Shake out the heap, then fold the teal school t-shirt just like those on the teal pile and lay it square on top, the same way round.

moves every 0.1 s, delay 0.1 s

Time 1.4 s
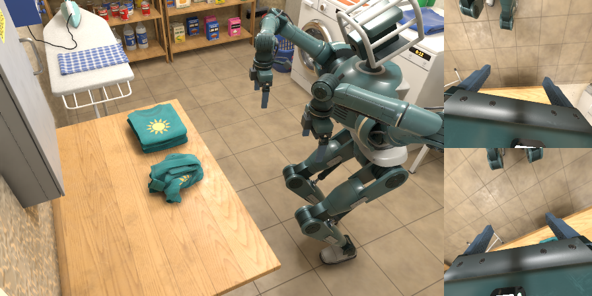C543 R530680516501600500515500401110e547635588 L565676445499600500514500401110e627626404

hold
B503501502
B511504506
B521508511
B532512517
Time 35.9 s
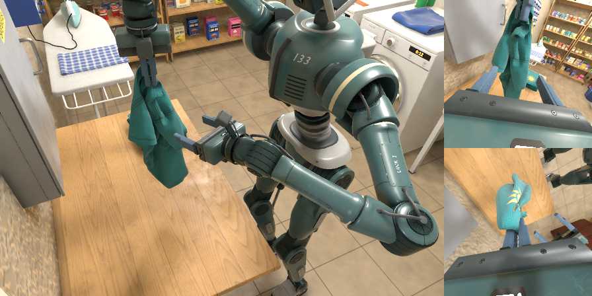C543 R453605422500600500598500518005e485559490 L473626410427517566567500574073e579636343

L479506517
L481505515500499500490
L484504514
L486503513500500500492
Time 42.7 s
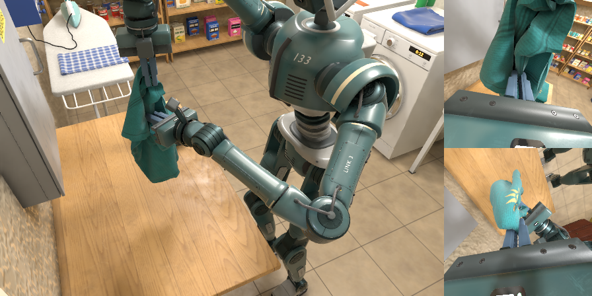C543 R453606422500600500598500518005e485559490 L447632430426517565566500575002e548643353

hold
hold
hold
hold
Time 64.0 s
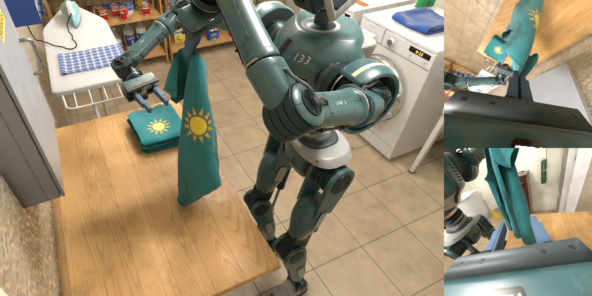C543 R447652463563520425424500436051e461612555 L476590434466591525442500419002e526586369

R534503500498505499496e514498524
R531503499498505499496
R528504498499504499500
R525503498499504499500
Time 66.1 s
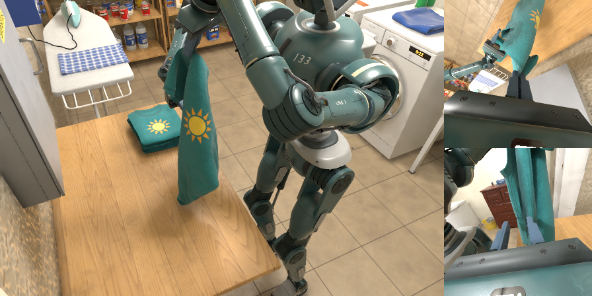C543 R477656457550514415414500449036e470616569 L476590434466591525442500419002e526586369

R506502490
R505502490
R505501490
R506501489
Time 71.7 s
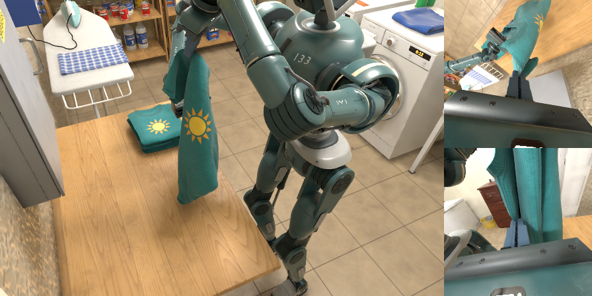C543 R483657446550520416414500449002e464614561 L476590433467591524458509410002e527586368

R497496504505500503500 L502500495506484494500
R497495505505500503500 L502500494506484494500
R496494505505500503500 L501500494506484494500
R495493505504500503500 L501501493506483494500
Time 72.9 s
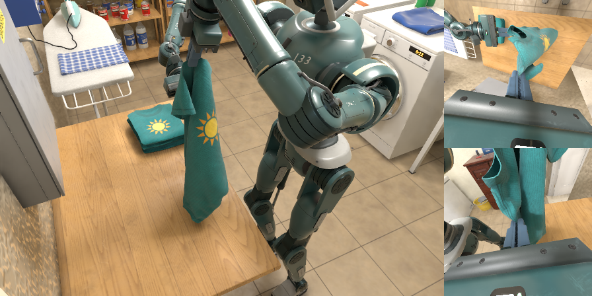C543 R477648453544546423413500450002e469598564 L478591424472593525531533411002e533585363

R488484508509501505500e505490503 L503504487504483493500
R488483508509501505500e505490503 L503504487504483493500
R488482508509501505500 L503504487504482493500
R488481507509501505500 L502504487504482492500e512494494
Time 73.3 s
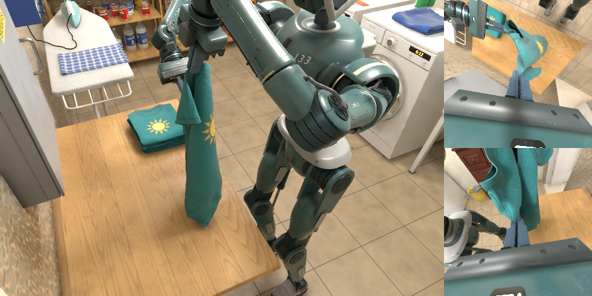C543 R471641457539561431413500451002e471592566 L480593418476594524559533426002e536585360

R489481505509501505500e501489496 L502504487504483493500e514491494
R490481504509501505500 L502503487504483493500e511495495
R491482503509501505500 L502503488504483493500
R491481501509501505500 L501504489503483493500
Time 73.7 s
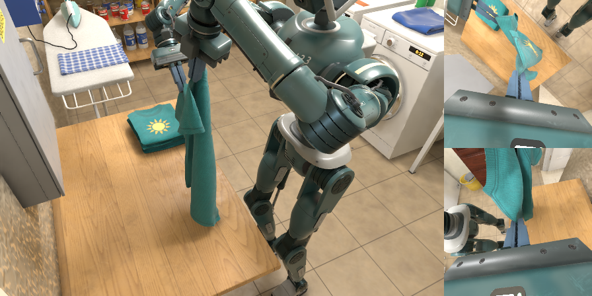C543 R466632459533572439412500453002e472586563 L481595413480595524579530446002e541583358

R492481500509501504500 L502504489502483494500
R493479499509501504500 L502504489501483494500
R493478499509501505500 L501504489501483494500
R492477500509501505500 L500504489501483494500
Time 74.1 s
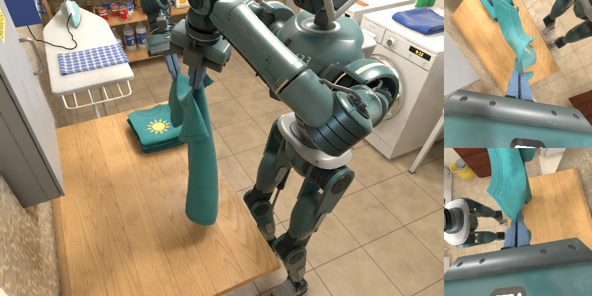C543 R463624459527582449411500454002e473578557 L481596408483596522592523469002e543583357

R492477500509501505500e505478484 L501504490501482494500
R492477499509501505500e506478483 L501504490501482494500
R493478499509501504500e505480482 L501504490501483494500
R493480500509501504500e505482482 L501504491501483494500
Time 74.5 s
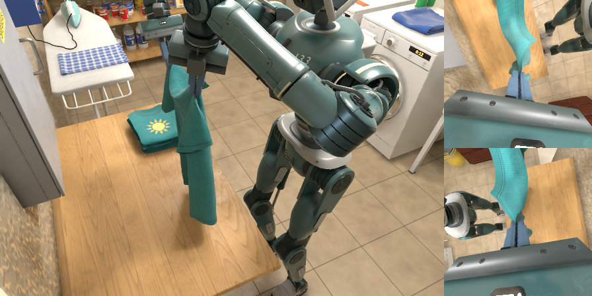C543 R459614459520590460411500455002e475569550 L482598404486597519599515494002e544583356

R493481500509501505500 L500504492501483494500
R493483501509502505500 L501504493502483494500
R494485501509502504500 L501503493502483494500
R495488501508501504500 L500503493500485495500
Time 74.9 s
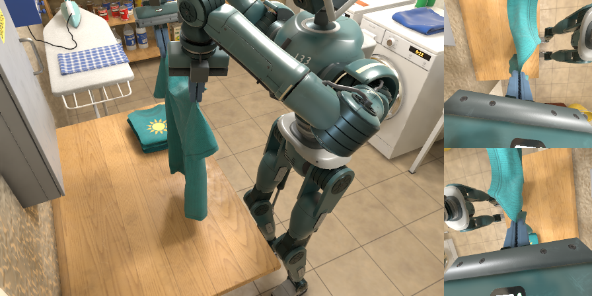C543 R456606459513595472410500457002e477563543 L482600401490598519598506520002e545582356

R495489501507501504500 L500503494499488496500
R496491501506501503500 L500503496499489496500
R497493502506501502500 L500502497499489496500
R498496501504501502500 L500501498
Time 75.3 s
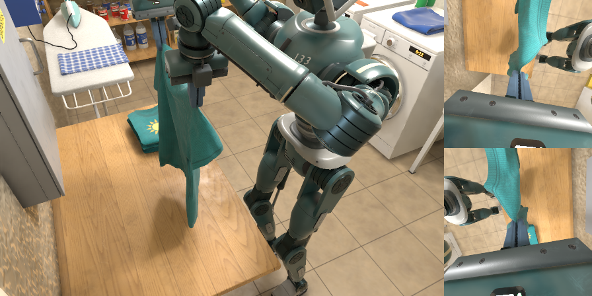C543 R454602459508598482409500458002e479559538 L482601398493598516593500538002e545582357

L500500499500498500500
hold
hold
hold
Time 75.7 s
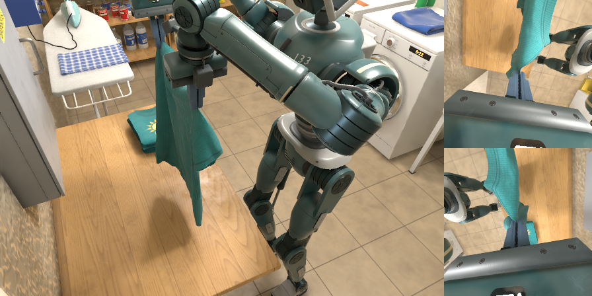C543 R454601460507599484409499458002e479559537 L482601398493598516591500542002e545582356

hold
hold
hold
hold
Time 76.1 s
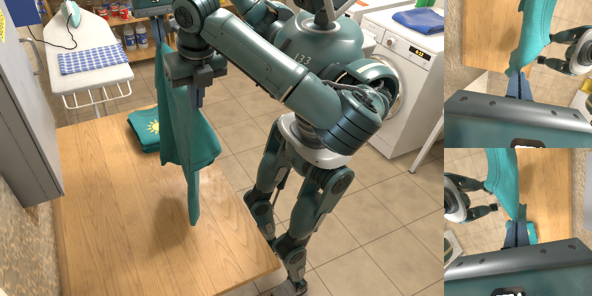C543 R454601460507599484409499458002e479559537 L482601398493598516591500541002e545582356

hold
hold
hold
hold
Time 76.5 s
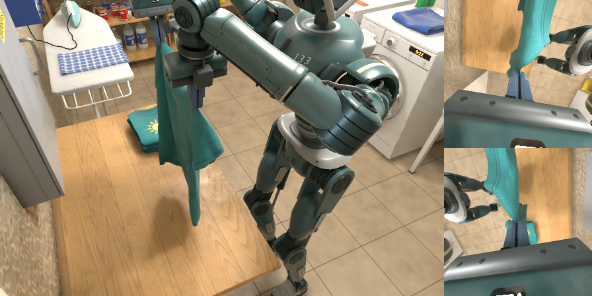C543 R454601460507599484409499458002e479559537 L482601398493598516591500541002e545582356

hold
hold
hold
hold
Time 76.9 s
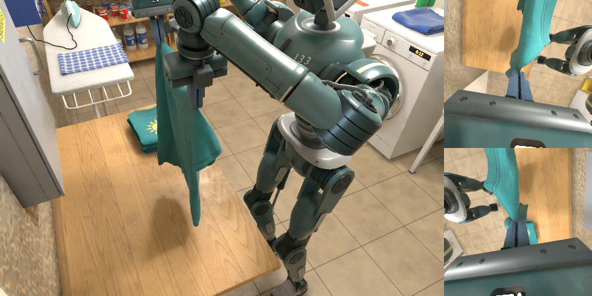C543 R454601460507599484409499458002e479559537 L482601398493598516591500541002e545582356

hold
hold
hold
hold
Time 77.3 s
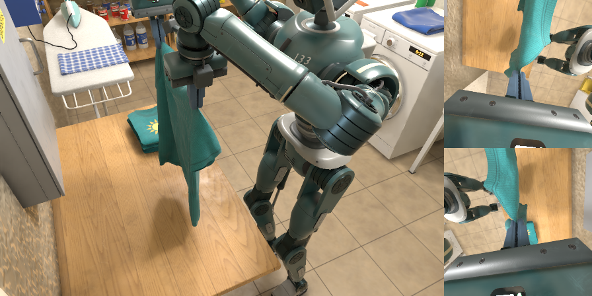C543 R454601460507599484409499458002e479559537 L482601398493598516591500541002e545582356

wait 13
R503501502501503499500 L497501500500503501500
R505501504501506499500 L493501499501505502500
R506501506501507499500 L491501499502507502500e497501501
R506501507501508500500 L489501500502507502500e496500502
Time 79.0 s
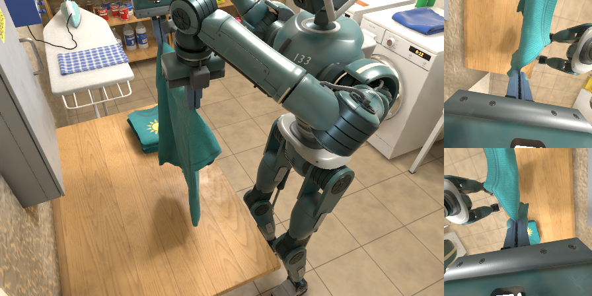C543 R455602461507599485407501465002e480558539 L480601397492598518594501535002e544582357

R507502508502510501500e500502509 L486502502502509505500
R507502509502513501500e498507511 L483503503502512507500
R507503511501514501500e499507514 L481503506502513508500
R507503513501514502500e503504515 L478502508501513509500
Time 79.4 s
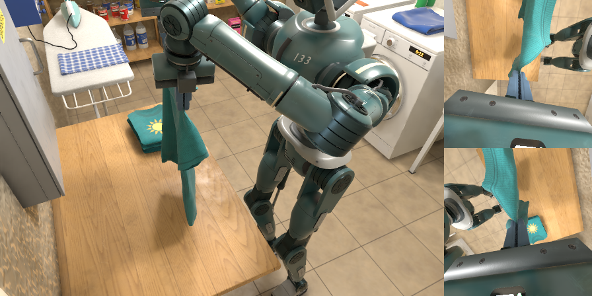C543 R458603465503599486402500481002e480560543 L473602399487597522598508520002e541584358

R508503515501514502500e504504516 L475503511501513509500
R508503516501515502500e503505516 L473504513502513509500
R508504517502515502500e503505515 L471504515502513508500
R508504517502514502500e503506515 L470504516502513508500
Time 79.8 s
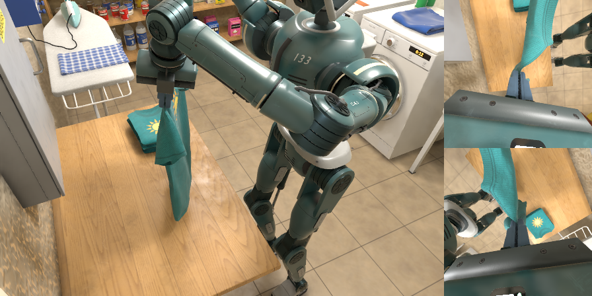C543 R462604471497599488400497503002e481562550 L461604404480594528598520501002e534586361

R508504516502514502500e502507514 L471504517502512509500
R508504515501514501500e503506513 L471504518502512509500
R508505514501514501500e502505511 L472504519502513509500
R507505513501515502500e500506509 L472505520502513509500
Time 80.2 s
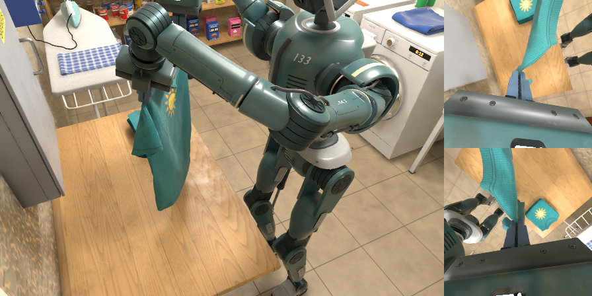C543 R465606478492599491403494523002e483564556 L449606412475590535593532483002e526589368

R506504510502515502500 L474504520502513509500
R506504507502514502500 L476504520501512509500
R506504505501513502500e501501502 L478503520501511510500
R506504504500513502500e497504501 L478504521500509511500
